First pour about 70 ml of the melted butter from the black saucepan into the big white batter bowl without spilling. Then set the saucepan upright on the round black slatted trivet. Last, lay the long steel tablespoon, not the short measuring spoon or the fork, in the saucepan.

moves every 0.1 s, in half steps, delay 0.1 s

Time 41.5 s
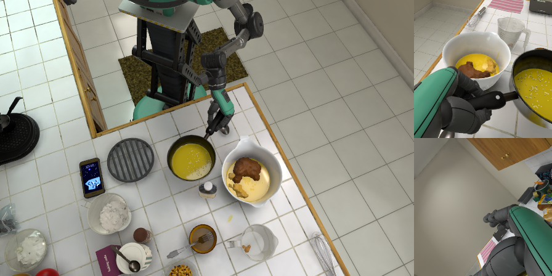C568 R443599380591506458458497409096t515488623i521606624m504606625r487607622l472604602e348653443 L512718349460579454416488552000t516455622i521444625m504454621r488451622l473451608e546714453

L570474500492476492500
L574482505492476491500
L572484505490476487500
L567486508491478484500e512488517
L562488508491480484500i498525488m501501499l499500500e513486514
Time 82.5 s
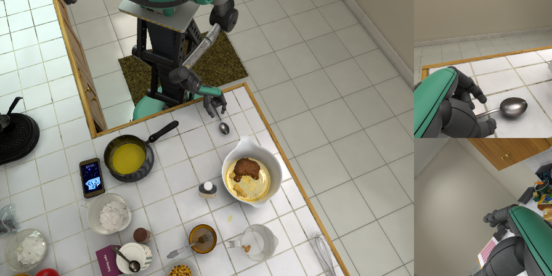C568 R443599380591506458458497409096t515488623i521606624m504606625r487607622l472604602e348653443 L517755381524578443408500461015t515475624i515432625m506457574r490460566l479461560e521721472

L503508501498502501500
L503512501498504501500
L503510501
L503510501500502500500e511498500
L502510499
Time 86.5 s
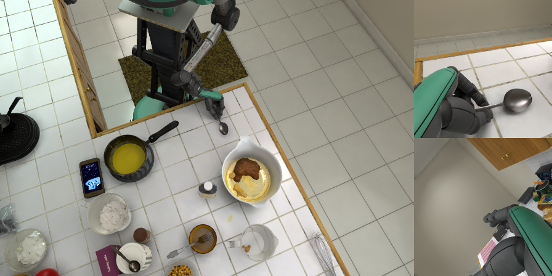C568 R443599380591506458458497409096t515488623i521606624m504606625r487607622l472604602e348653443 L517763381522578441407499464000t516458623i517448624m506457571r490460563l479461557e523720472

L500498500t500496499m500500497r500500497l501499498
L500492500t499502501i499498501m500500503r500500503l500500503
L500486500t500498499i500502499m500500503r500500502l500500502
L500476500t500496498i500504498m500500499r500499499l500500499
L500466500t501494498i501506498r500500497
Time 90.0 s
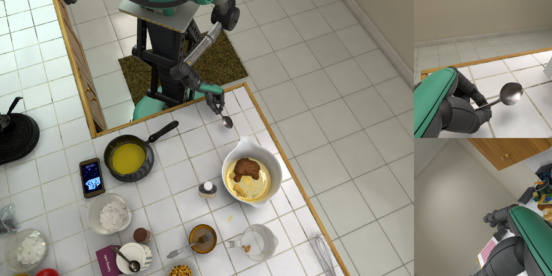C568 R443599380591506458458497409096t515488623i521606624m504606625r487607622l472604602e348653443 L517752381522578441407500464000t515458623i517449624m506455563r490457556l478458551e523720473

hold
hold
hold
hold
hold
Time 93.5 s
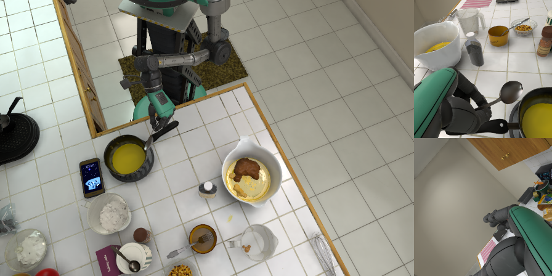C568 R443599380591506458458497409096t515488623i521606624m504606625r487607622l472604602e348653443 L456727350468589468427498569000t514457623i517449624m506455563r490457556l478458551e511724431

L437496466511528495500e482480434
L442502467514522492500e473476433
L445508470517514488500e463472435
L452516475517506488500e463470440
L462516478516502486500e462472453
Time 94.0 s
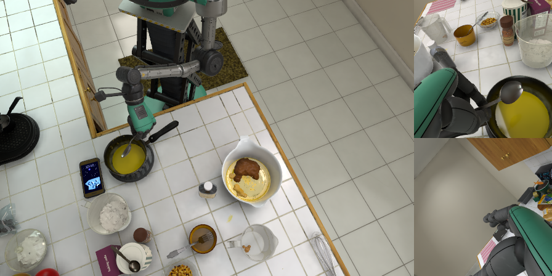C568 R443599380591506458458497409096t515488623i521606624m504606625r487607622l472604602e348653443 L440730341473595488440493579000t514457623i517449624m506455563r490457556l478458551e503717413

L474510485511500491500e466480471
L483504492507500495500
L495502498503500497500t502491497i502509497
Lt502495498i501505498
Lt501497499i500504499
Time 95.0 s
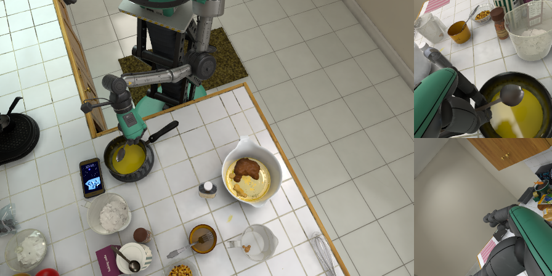C568 R443599380591506458458497409096t515488623i521606624m504606625r487607622l472604602e348653443 L437731340477597492440492579000t514459624i517448625m506455565r490457557l479459552e498714409

hold
hold
hold
hold
hold
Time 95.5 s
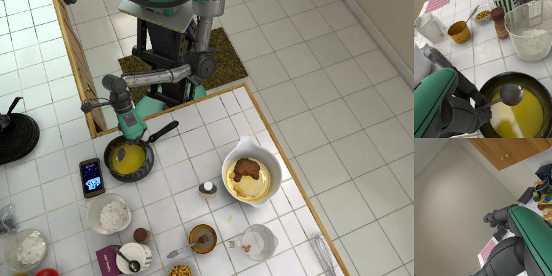C568 R443599380591506458458497409096t515488623i521606624m504606625r487607622l472604602e348653443 L437731340477597492440492579000t514458624i517448625m506455565r490457558l479459552e498714409

hold
hold
hold
hold
hold
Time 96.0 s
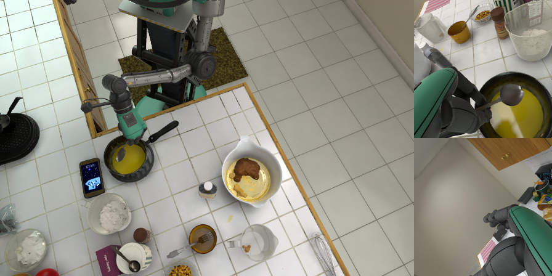C568 R443599380591506458458497409096t515488623i521606624m504606625r487607622l472604602e348653443 L437731340477597492440492579000t514458624i517448625m506455565r490457558l479459552e498714409

hold
hold
hold
hold
hold
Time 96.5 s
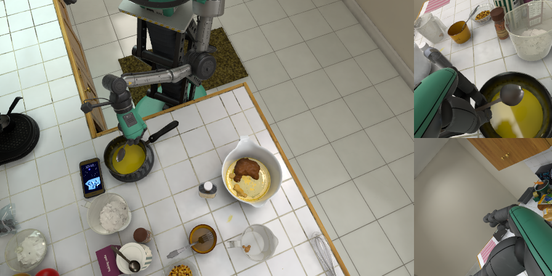C568 R443599380591506458458497409096t515488623i521606624m504606625r487607622l472604602e348653443 L437731340477597492440492579000t514458624i517448625m506455565r490457558l479459552e498714409

hold
hold
hold
hold
hold
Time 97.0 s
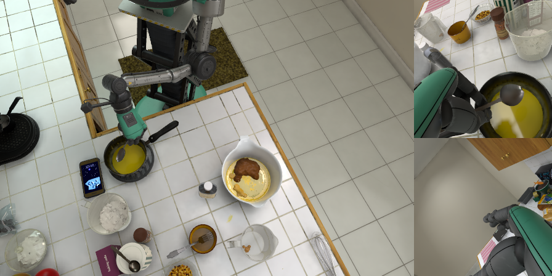C568 R443599380591506458458497409096t515488623i521606624m504606625r487607622l472604602e348653443 L437731340477597492440492579000t514458624i517448625m506455565r490457558l479459552e498714409

hold
hold
hold
hold
hold
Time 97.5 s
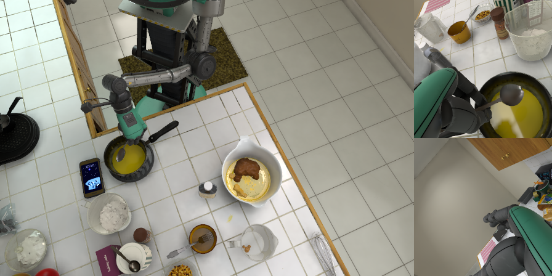C568 R443599380591506458458497409096t515488623i521606624m504606625r487607622l472604602e348653443 L437731340477597492440492579000t514458624i517448625m506455565r490457558l479459552e498714409

hold
hold
L500508500
L499520498
L499536498e513502501
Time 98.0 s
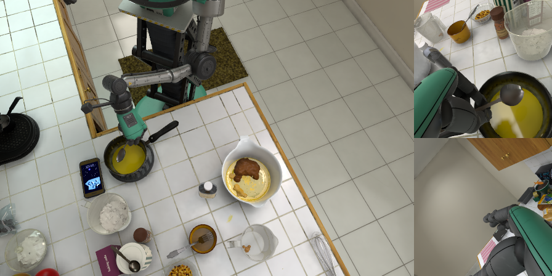C568 R443599380591506458458497409096t515488623i521606624m504606625r487607622l472604602e348653443 L437733340477597492439492579000t514458624i517448625m506455565r490457558l479459552e498715410

L500546500e523500497
L504550498499498503500e521502502
L502546499
L500538500500500500500
L500528500
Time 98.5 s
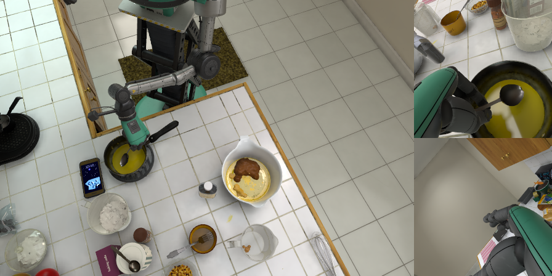C568 R443599380591506458458497409096t515488623i521606624m504606625r487607622l472604602e348652443 L437745340476597492439492579000t514458624i517448625m506455565r490457558l479459552e501715411

L501520502
L501512502
L500504500
hold
hold
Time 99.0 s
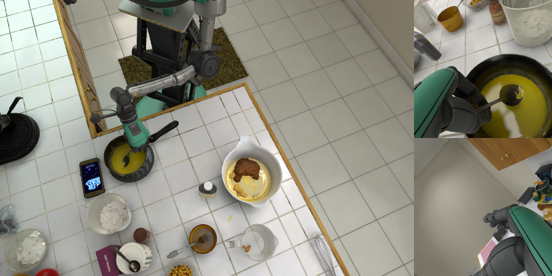C568 R443599380591506458458497409096t515488623i521606624m504606625r487607622l472604602e348652443 L437748340477597492439492579000t514458624i517448625m506455565r490457558l479459552e502716412

hold
Lt501497499i500504499m500500502r500501502l501500501
Lt501500500i500501500m500501505r500502504l500501504
Lt501504500i500496500m500500504r500500504
Lt501509500i499491500m500500505r500500503l500501502
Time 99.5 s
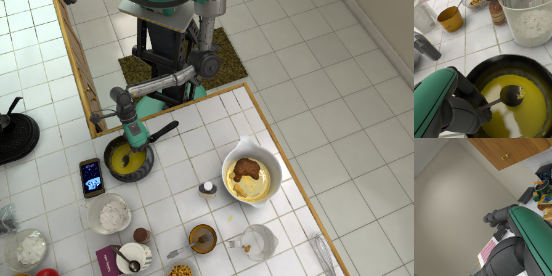C568 R443599380591506458458497409096t515488623i521606624m504606625r487607622l472604602e348652443 L437748340477597492439492579000t514460624i516446625m506456569r490459562l479460555e502716412

Lt501511500i499489500m500500505r500500502l500500502
Lt500508500i499492500m500500502r500500502l500500502
Lm500500502r500500502
Ll500500502
L500498500t500502500i500498500m500501501r500501501
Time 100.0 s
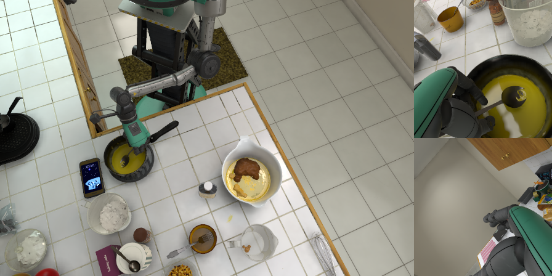C568 R443599380591506458458497409096t515488623i521606624m504606625r487607622l472604602e348652443 L437748340477597492439492579009t515470624i515436625m506456574r490459565l478460558e502716412

L500490500r500501501l500501501
L501478502t500503500i500497500r500501501
L502460504499500503500t500504500i499496500
L504446505497500503500l501500500
L511436510492500508500t500506500i500494500
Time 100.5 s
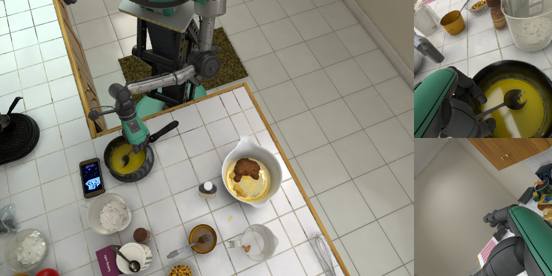C568 R443599380591506458458497409096t515488623i521606624m504606625r487607622l472604602e348652443 L437739340474596490439492579016t515475624i515431625m506457574r490460566l479461559e502715411

L519430518486500513500t500503500i500497500e534506507
L525430526481500517500t500506500i500494500e546510515
L526430530478500520500t500503500i500497500e548510520
L526432530478500520500t500507500i500494500
L525436526480500520500t500503500i500498500
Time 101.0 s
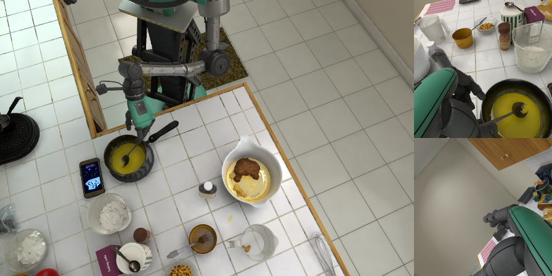C568 R443599380591506458458496409096t515488623i521606624m504606625r487607622l472604602e348653443 L443721346461588475440496580026t515482624i515424625m506457574r490460566l479461559e513718415

L518452521485500515500t500505500i500495500
L512470512491500508500i500497500
L505486507
hold
L500500500500500500500
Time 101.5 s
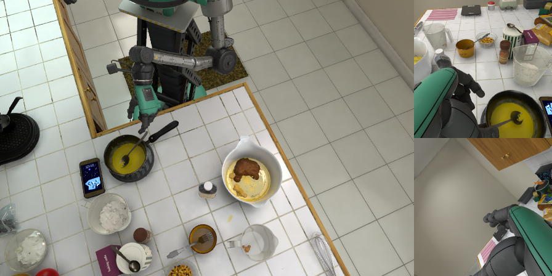C568 R443599380591506458458497409096t515488623i521606624m504606625r487607622l472604602e348653443 L446713349454583468440498580033t515486624i515420625m506457574r490460566l479461559e517718418

hold
L500500500
hold
hold
hold
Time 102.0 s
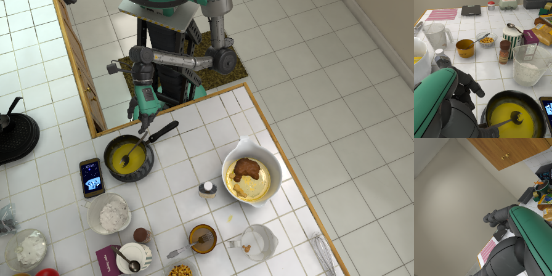C568 R443599380591506458458497409096t515488623i521606624m504606625r487607622l472604602e348653443 L446713349454583468440498580033t515486624i515420625m506457574r490460566l479461559e517718418

hold
hold
hold
hold
hold
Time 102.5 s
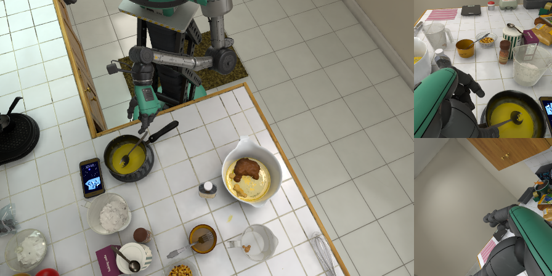C568 R443599380591506458458497409096t515488623i521606624m504606625r487607622l472604602e348653443 L446713349454583468440498580033t515486624i515420625m506457574r490460566l479461559e517718418

hold
hold
hold
hold
hold
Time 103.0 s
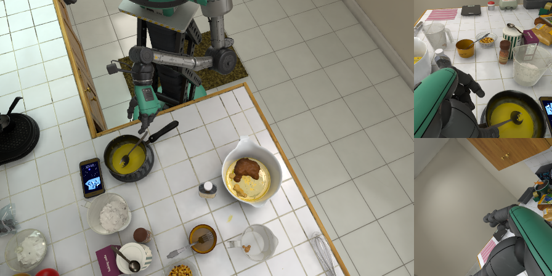C568 R443599380591506458458497409096t515488623i521606624m504606625r487607622l472604602e348653443 L445713349454583468440498580033t515486624i515420625m506457574r490460566l479461559e517718418

hold
hold
hold
hold
hold
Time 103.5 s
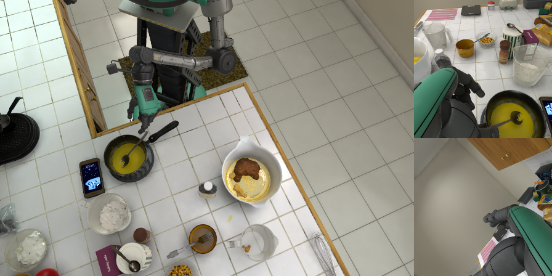C568 R443599380591506458458497409096t515488623i521606624m504606625r487607622l472604602e348653443 L445713349454583468440498580033t515486624i515420625m506457574r490460566l479461559e517718418

hold
hold
hold
hold
hold
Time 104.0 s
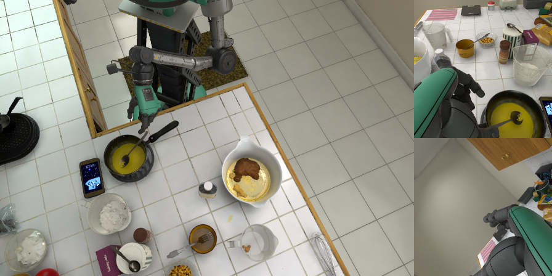C568 R443599380591506458458497409096t515488623i521606624m504606625r487607622l472604602e348653443 L446713349454583468440498580033t515486624i515420625m506457574r490460566l479461559e517718418

hold
hold
hold
hold
hold
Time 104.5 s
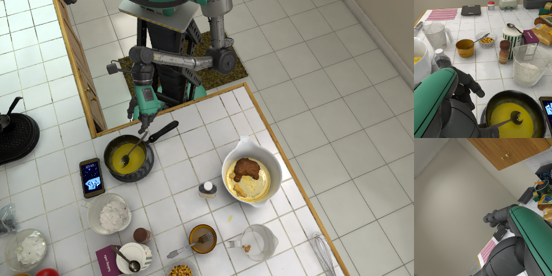C568 R443599380591506458458497409096t515488623i521606624m504606625r487607622l472604602e348653443 L446713349454583468440498580033t515486624i515420625m506457574r490460566l479461559e517718418

hold
hold
hold
hold
hold
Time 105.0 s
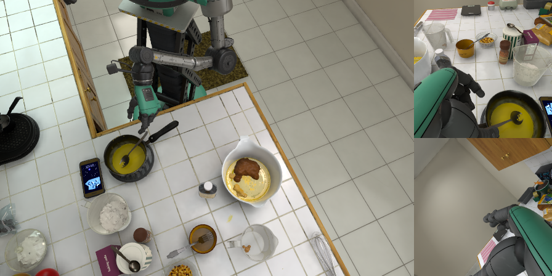C568 R443599380591506458458497409096t515488623i521606624m504606625r487607622l472604602e348653443 L446713349454583468440498580033t515486624i515420625m506457574r490460566l479461559e517718418

hold
hold
hold
hold
hold
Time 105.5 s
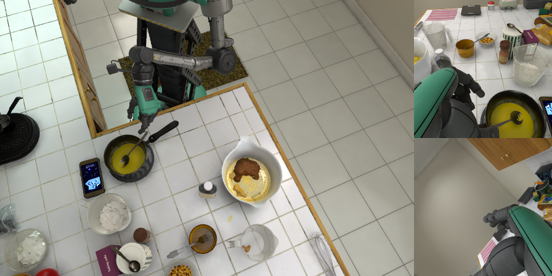C568 R443599380591506458458497409096t515488623i521606624m504606625r487607622l472604602e348653443 L446713349454583468440498580033t515486624i515420625m506457574r490460566l479461559e517718418

hold
hold
hold
hold
hold
